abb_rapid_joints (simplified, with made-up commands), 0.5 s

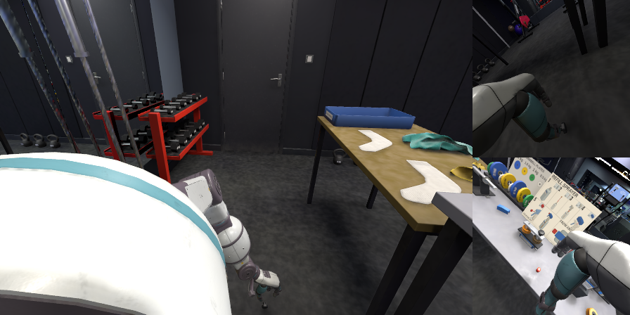R joints 111 110 -29 131 -74 81 -150, 479 -459 1001, 0 1 -100, 100 -1 0, 119, tips 21 -14 152, 30 130 154, 6 130 155. L joints 68 67 -95 68 -76 -18 173, 495 653 103, 1 -1 -100, -100 -9 -1, 29, tips 21 -24 153, 22 -93 155, 9 -54 93. Torso joints 145. Base. Head 80 25. Camera 242 91 1107, 16 89 -42, 98 -17 0
T_ROB_R: MoveAbsJ [110.5,110.4,-28.6,130.8,-74.5,81.0,-150.0], v10, fine, tool0;
T_ROB_R: g_MoveTo 119.0;
T_ROB_R: Set_thumb [21.3,-13.6,151.9];
T_ROB_R: Set_index [29.9,129.6,153.6];
T_ROB_R: Set_middle [5.8,130.3,154.5];
T_ROB_L: MoveAbsJ [67.7,66.8,-94.9,67.8,-76.3,-17.7,172.6], v10, fine, tool0;
T_ROB_L: g_MoveTo 29.3;
T_ROB_L: Set_thumb [21.1,-23.8,153.1];
T_ROB_L: Set_index [21.6,-92.8,154.7];
T_ROB_L: Set_middle [8.8,-54.1,93.1];
Set_torso [144.5];
Set_base [0.0,0.0,0.0];
Set_head [80.0,25.1];

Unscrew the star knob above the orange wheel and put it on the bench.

T_ROB_R: MoveAbsJ [110.5,110.4,-28.7,130.8,-74.6,80.9,-149.9], v10, fine, tool0;
T_ROB_R: Set_thumb [21.2,-13.5,151.9];
T_ROB_R: Set_index [30.0,129.5,153.6];
T_ROB_L: MoveAbsJ [58.5,65.3,-81.1,65.6,-82.2,-14.5,173.0], v150, fine, tool0;
T_ROB_L: g_MoveTo 29.1;
T_ROB_L: Set_thumb [21.0,-23.9,153.1];
T_ROB_L: Set_index [21.4,-92.5,154.7];
T_ROB_L: Set_middle [8.8,-54.4,92.3];
Set_torso [145.4];
Set_base [0.1,0.0,0.0];
